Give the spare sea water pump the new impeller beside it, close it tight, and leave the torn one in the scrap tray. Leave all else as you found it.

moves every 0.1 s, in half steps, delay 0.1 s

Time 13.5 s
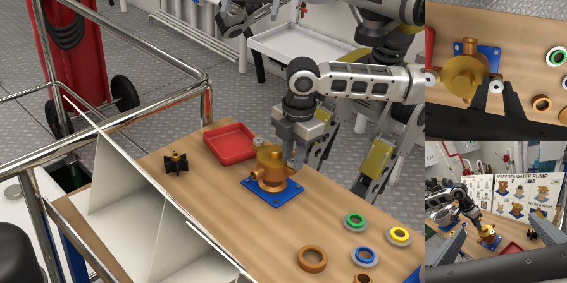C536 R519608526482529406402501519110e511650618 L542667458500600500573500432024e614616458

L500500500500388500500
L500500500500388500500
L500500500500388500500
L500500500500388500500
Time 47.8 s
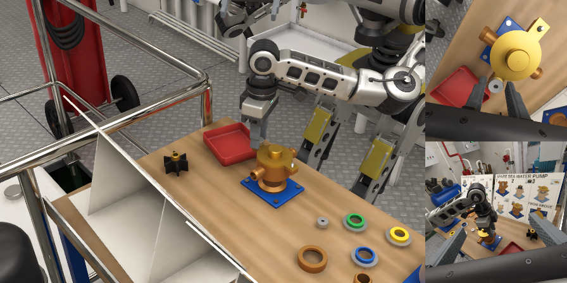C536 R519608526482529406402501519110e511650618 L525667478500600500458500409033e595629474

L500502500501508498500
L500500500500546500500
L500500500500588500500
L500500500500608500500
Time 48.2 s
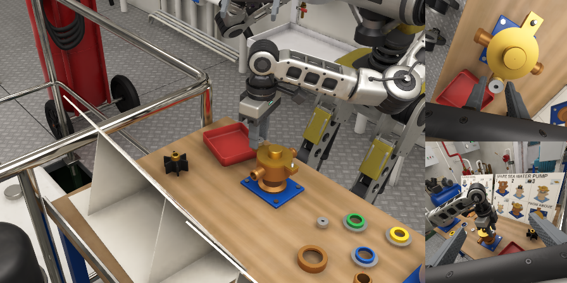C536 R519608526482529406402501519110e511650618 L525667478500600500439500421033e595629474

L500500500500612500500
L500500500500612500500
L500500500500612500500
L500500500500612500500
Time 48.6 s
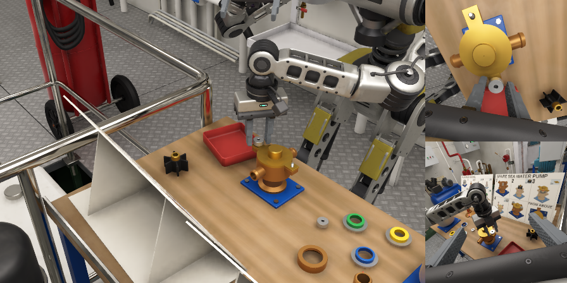C536 R519608526482529406402501519110e511650618 L525667478500600500400500492033e595625472

L500500500500612500500
L500500500500612500500
L501500498500612500500
L500500500500612500500e501496498
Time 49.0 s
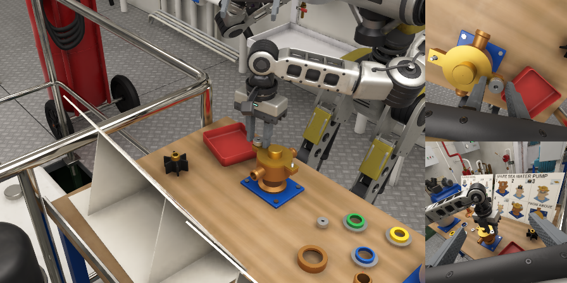C536 R519608526482529406402501519110e511650618 L525667478500600500427500568033e596622471

L500500500500612500500
L499500502500612500500
L500500500500612500500
L500500500500612500500
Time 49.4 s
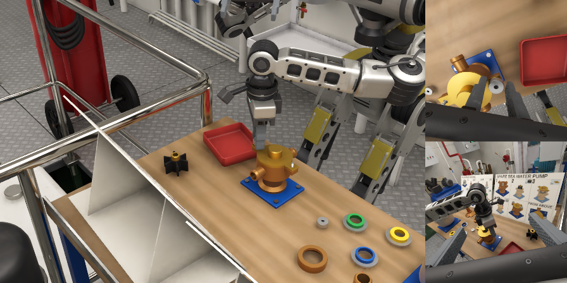C536 R519608526482529406402501519110e511650618 L525667478500600500501500600033e596621470

L500498500500612500500
L500500500500612500500
L500500500500612500500
L500500500500612500500
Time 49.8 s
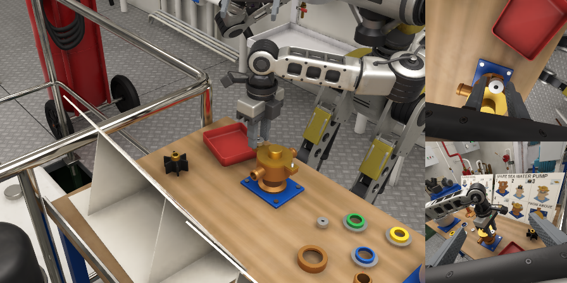C536 R519608526482529406402501519110e511650618 L525667478500600500581500558033e596618469

L500500500500612500500
L501500498501612498500
L500500500501612498500
L498498499500612500500
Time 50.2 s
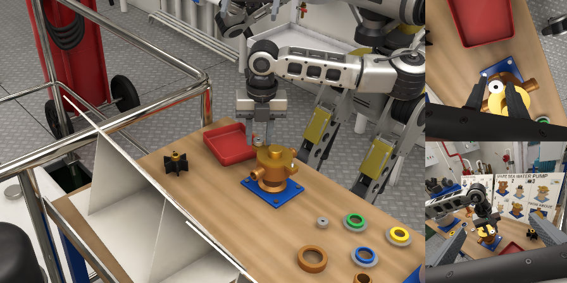C536 R519608526482529406402501519110e511650618 L525667478500600500599500489033e596617469

L500500500500612500500
L500500500500612500500
L500500500500612500500
L500500500500612500500
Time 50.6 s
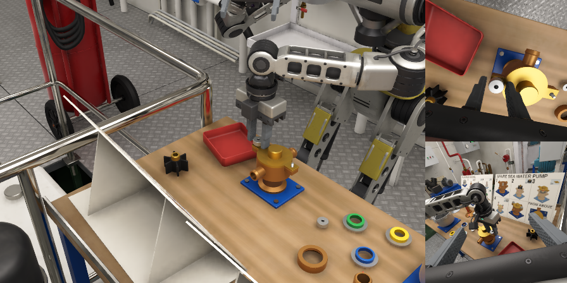C536 R519608526482529406402501519110e511650618 L525667478500600500559500419033e596615469

L500500500500604500500e500502500
L500500500500566500500
L500500500500524500500
L500500500500504500500
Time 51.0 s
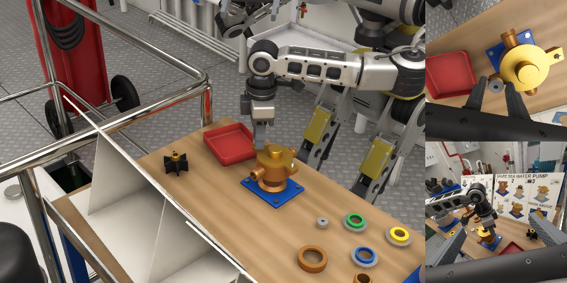C536 R519608526482529406402501519110e511650618 L525667478500600500503500400033e596615469

L500500500500500500467
hold
hold
hold
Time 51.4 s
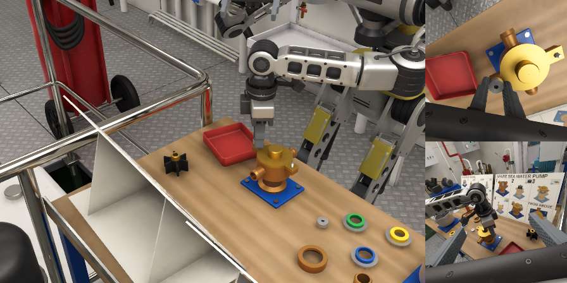C536 R519608526482529406402501519110e511650618 L525667478500600500502500400024e596615469

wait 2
L500500500500454500500
L500500500500408500500
L500500500500390500500
L500500500500388500500
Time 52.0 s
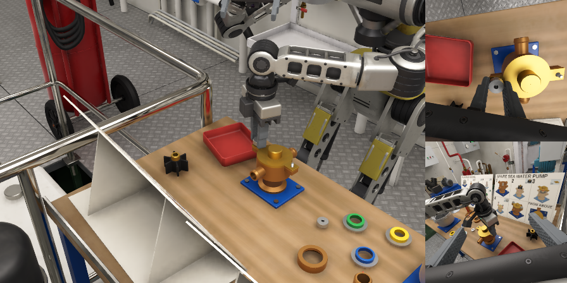C536 R519608526482529406402501519110e511650618 L525667478500600500544500410024e596615469

L500500500500388500500
L500500500500388500500
L500500500500388500500
L500500500500388500500
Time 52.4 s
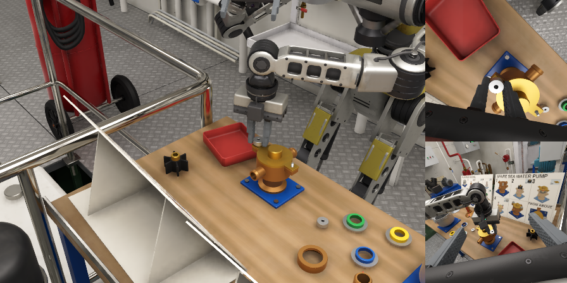C536 R519608526482529406402501519110e511650618 L525667478500600500598500482024e596616469

L500500500500386500500
L500500500500386500500
L500500500500388500500e498512503
L500500500500388500500
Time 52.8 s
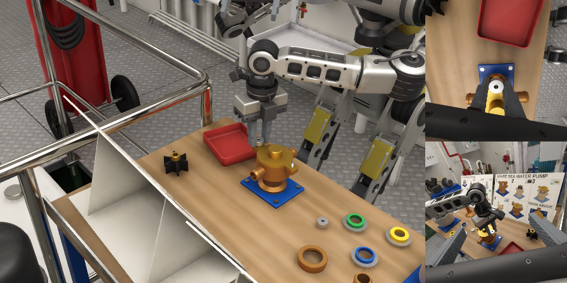C536 R519608526482529406402501519110e511650618 L525667478500600500585500553024e596617469

L500500500500388500500
L500500500500388500500
L500500500500388500500
L500498500500388500500
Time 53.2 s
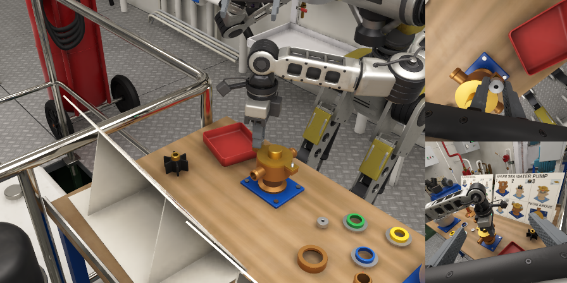C536 R519608526482529406402501519110e511650618 L525667478500600500508500600024e596620470

L498498499500388500500
L498498499500388500500e499514506
L498498499500388500500
L498498499500388500500
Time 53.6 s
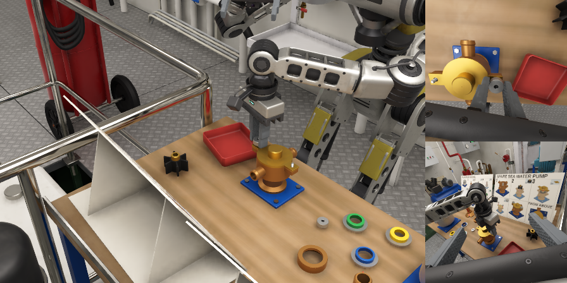C536 R519608526482529406402501519110e511650618 L525667478500600500440500580024e596622470

L498498499500386500500
L498498499500386500500
L498498499500388500500
L500498500500388500500
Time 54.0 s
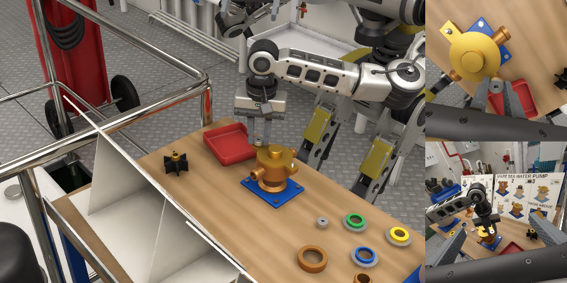C536 R519608526482529406402501519110e511650618 L525667478500600500400500509024e595624471

L500498500500388500500
L500498500500388500500e497518510
L500498500500388500500
L500498500500396500510
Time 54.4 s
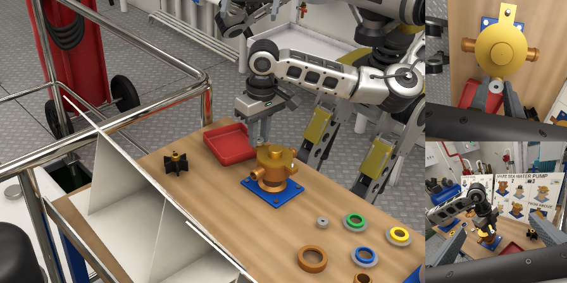C536 R519608526482529406402501519110e511650618 L525667478500600500426500432024e595627473

L500498500500434500509
L500500500500476500500
hold
L500502500500508500500
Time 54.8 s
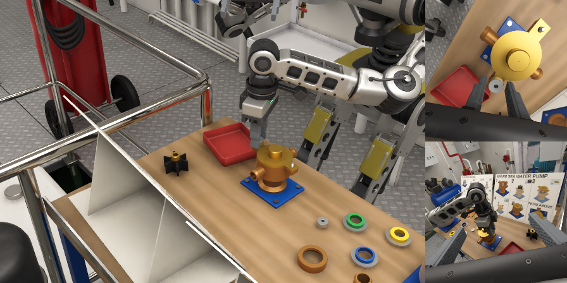C536 R519608526482529406402501519110e511650618 L525666478500600500459500409033e595629474

L500500500500546500500
L500498500500588500500
L501500498500608500500
L501502498500612500500
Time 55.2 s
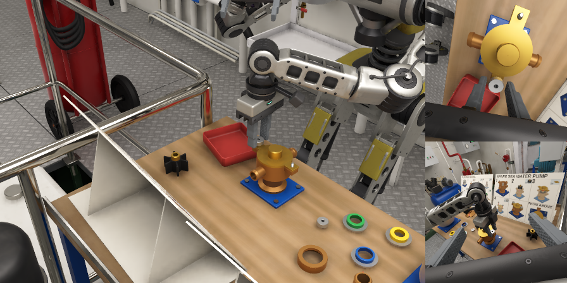C536 R519608526482529406402501519110e511650618 L525666478500600500424500435033e595627473

L500500500500612500500
L499500502500612500500
L500500500500612500500
L500500500500612500500
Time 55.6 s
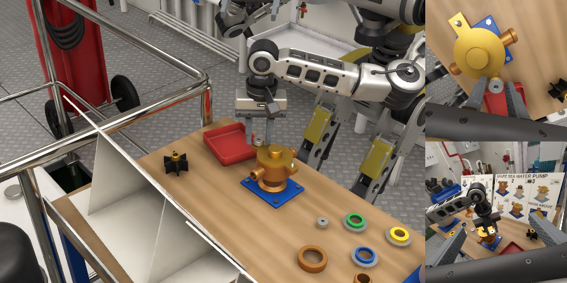C536 R519608526482529406402501519110e511650618 L525666478500600500401500512033e595624472

L500500500500612500500
L500498500500612500500
L500498500500612500500
L500500500500612500500
